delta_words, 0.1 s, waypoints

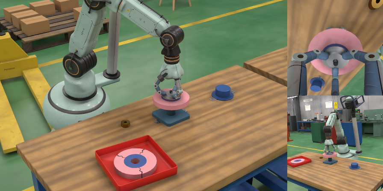R 94 833 1525, 0 100 0, -49 0 87, 38, tips 0 -26 132, 24 14 132, -23 14 132. Base. Camera 1786, -1 48 88, 100 2 0

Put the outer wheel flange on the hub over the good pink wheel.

R down 4 cw 1 close 14t500511494i485491492m516491490 B501500500
